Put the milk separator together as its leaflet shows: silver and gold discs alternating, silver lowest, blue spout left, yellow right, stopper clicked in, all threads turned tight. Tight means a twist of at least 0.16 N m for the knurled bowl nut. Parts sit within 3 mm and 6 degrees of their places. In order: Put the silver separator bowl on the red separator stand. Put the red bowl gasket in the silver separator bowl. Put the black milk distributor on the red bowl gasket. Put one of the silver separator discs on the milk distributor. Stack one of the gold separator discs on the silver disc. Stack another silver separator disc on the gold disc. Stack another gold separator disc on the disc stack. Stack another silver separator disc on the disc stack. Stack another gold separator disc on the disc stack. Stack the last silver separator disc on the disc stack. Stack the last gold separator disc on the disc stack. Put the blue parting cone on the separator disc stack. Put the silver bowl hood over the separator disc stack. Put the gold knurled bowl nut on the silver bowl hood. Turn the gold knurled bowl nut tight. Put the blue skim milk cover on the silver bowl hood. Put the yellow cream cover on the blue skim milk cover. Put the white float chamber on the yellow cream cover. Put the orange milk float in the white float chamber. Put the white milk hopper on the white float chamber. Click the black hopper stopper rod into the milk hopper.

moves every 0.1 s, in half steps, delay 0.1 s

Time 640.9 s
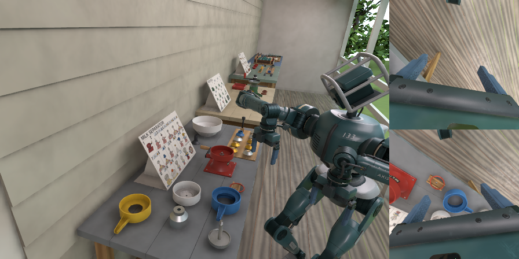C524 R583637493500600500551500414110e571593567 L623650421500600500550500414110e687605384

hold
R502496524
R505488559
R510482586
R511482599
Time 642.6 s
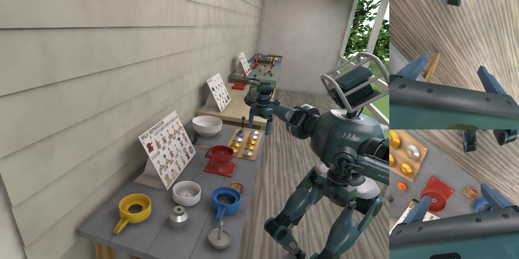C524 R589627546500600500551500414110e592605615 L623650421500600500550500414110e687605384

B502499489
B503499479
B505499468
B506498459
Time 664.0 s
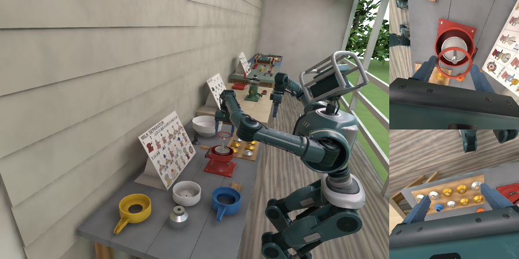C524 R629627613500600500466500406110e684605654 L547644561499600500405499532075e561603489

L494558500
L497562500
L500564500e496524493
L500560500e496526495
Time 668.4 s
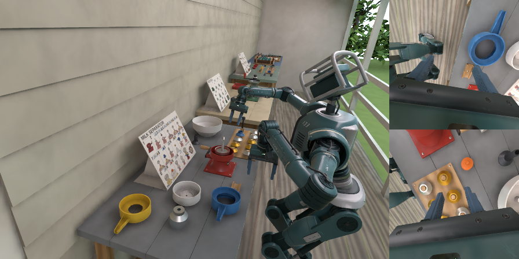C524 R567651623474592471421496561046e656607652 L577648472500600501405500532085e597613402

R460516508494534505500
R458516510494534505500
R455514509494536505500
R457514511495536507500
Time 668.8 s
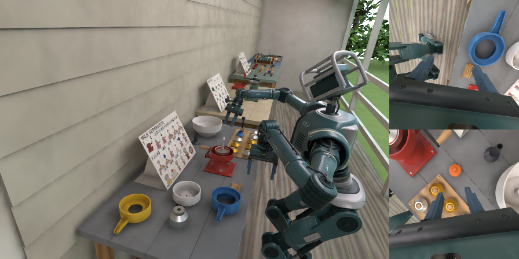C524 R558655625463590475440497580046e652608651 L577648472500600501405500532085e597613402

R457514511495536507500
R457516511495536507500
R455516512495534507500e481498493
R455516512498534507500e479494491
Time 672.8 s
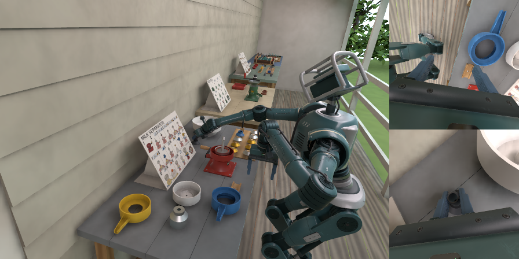C524 R508687640454571553576500565022e606627612 L577648472500600501405500532085e597613402

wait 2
R500470497
R503438492500498500500
R513422473
R524424451500496500500
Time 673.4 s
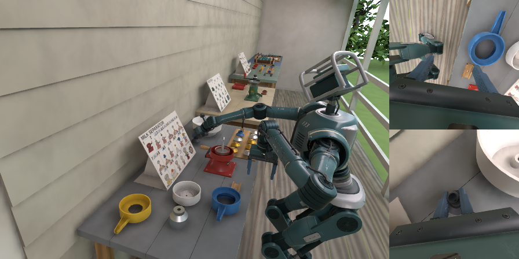C524 R509679639453571553575500566022e608619617 L577648472500600501405500532085e597613402

R532432433500494500500
R537442423500494500500
R536446419499494498500e513452512
R536446419500492497500e510454505
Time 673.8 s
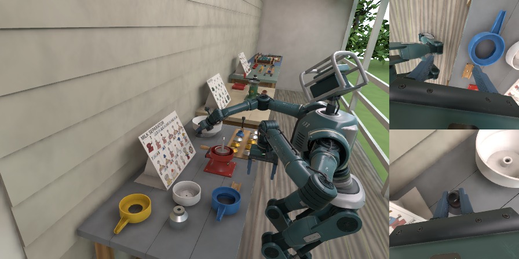C524 R516664623450570551572500569022e612608623 L577648472500600501405500532085e597613402

R539446419502492499500e510456502
R538448418500494500500
R538446418499494498500
R538448418499494498500
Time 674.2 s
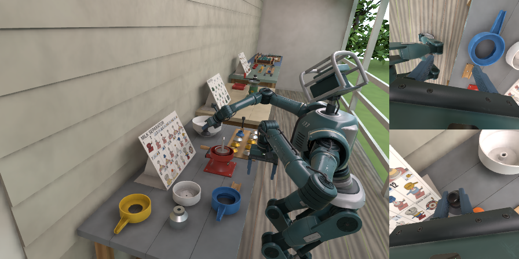C524 R524652606448570548568500573022e613599623 L577648472500600501405500532085e597613402

R536448416500494500500
R538452415500492500500
R539456414500492500500
R541464412500492500500
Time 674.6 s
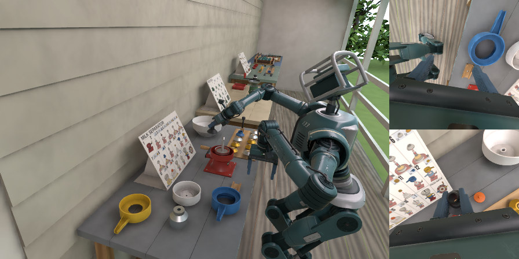C524 R533641588445570545564500577022e613593618 L577648472500600501405500532085e597613402

R541470410500492500500
R541476407499494498500e485472455
R543484405500494497500
R543488408500492500500
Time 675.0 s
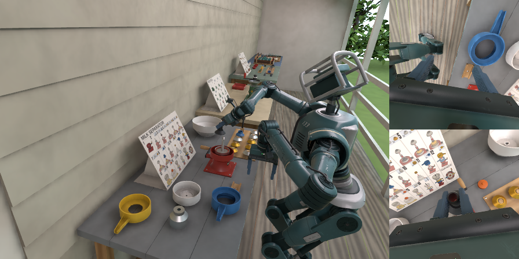C524 R542635568443571542560500580022e609587609 L577648472500600501405500532085e597613402

R537494421500494500500
R529498438500496500500
R515500466
hold
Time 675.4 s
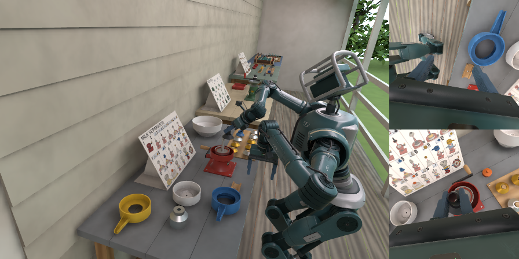C524 R550634552442571540556500583022e607586601 L577648472500600501405500532085e597613402

hold
hold
R488502523
R477504546502500499500
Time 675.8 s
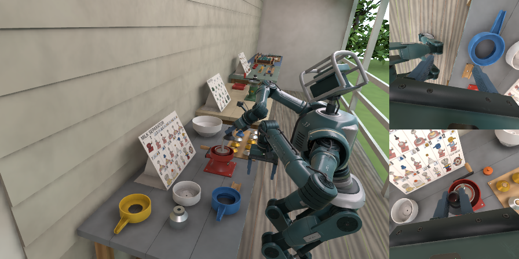C524 R550634552441571540556500583022e607586602 L577648472500600501405500532085e597613402

R472506553
R477512544503500500500
R485530526503500500500
R494550508
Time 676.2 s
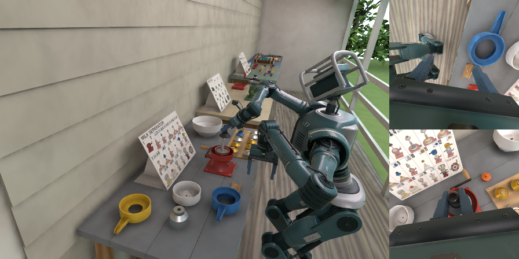C524 R544636562442570541556498583022e608589608 L577648472500600501405500532085e597613402

R498562501
R502566499
R502566499
R500562500
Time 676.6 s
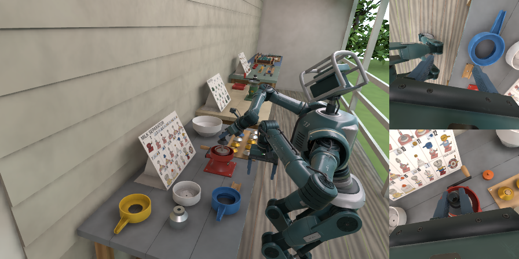C524 R544650563442570541556498583022e606596607 L577648472500600501405500532085e597613402

R500548500e493518495
R501532502
R501514502
hold
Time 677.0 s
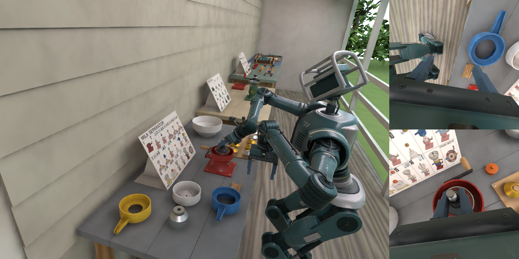C524 R544659563442570541556498583022e605599607 L577648472500600501405500532085e597613402

hold
R500502500
R500502500502500499516
hold
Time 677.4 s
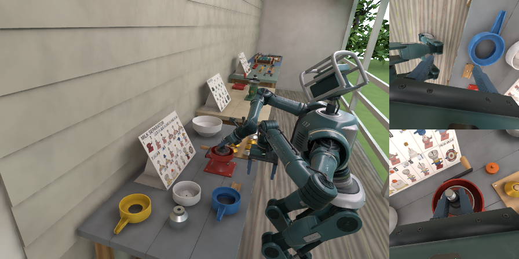C524 R544659563442570541556499583022e605599607 L577648472500600501405500532085e597613402

hold
hold
R500492500
R500468500
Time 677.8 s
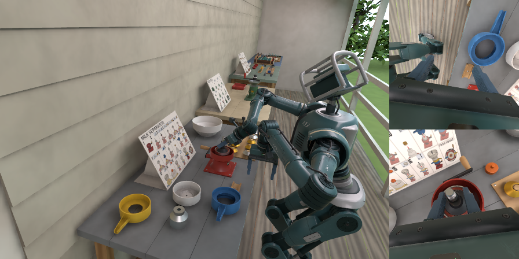C524 R544660563442570541556498583038e605599607 L577648472500600501405500532085e597613402

R503442503499500498539
R516426513495502494500
R532426525491504489500
R547444536487506485500
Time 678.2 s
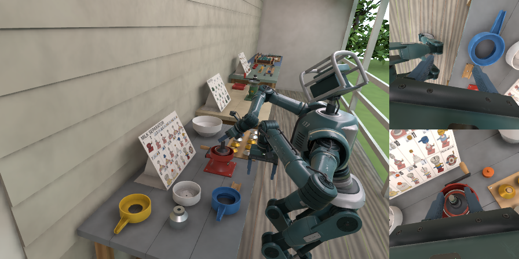C524 R546647565445573540557498582053e609592612 L577648472500600501405500532085e597613402

R559468544486508480500
R566500549483510477500
R570530551480512477500
R569552549479512476500e543530566
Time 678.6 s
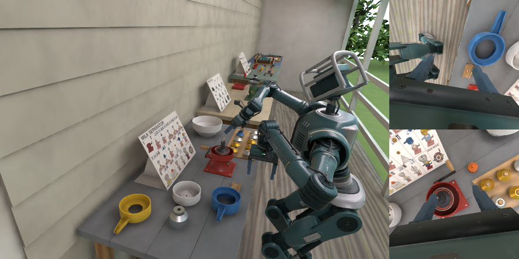C524 R559642574458585533562499579077e618592625 L577648472500600501405500532085e597613402

R566562546479510476500e545534562
R561570543479510479500e547540557
R559572541479510479500
R558572540480510477500
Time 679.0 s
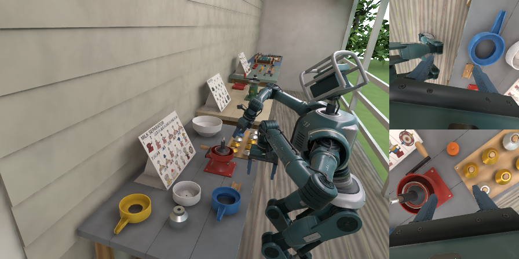C524 R573656585476595522568501574077e628601638 L577648472500600501405500532085e597613402

R557572538480510480500
R557572538480510480500
R557568538480508480500
R550560534483508483500
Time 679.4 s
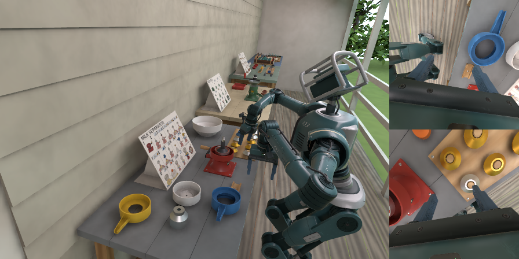C524 R586671593492599508573500568077e641611647 L577648472500600501405500532085e597613402

R541548526487506485500
R523526515
hold
R500500500500500500500
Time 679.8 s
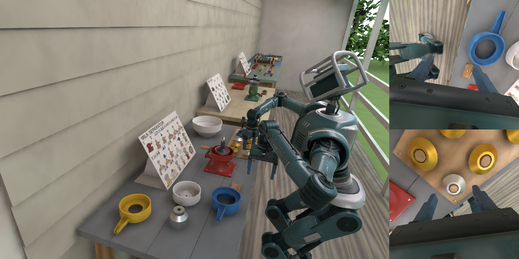C524 R593680598501600500575499566077e646614650 L577648472500600501405500532085e597613402

hold
R497506500
R496528501
R496548501
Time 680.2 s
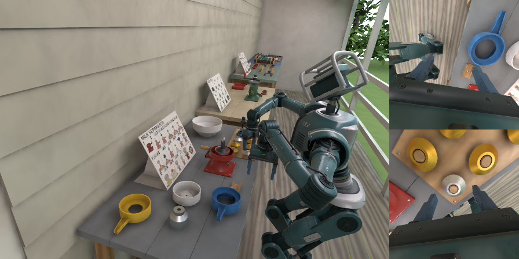C524 R592682598501600500575499566077e646616650 L577648472500600501405500532085e597613402

R497548500
R500534500e496510498
R498516501e495500497
hold
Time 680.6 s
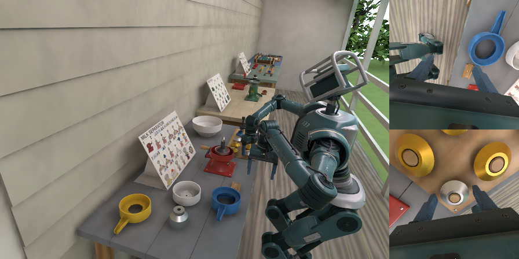C524 R592690598501600500575499566077e645618649 L577648472500600501405500532085e597613402

R500500500
R502500499500500500477
hold
hold
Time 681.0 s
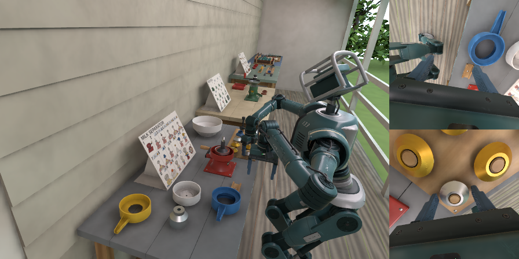C524 R592690598501600500575499566063e645618649 L577648472500600501405500532085e597613402

hold
hold
hold
R500500500500500500493
R500500500500500500504
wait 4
R500466500
R497432500
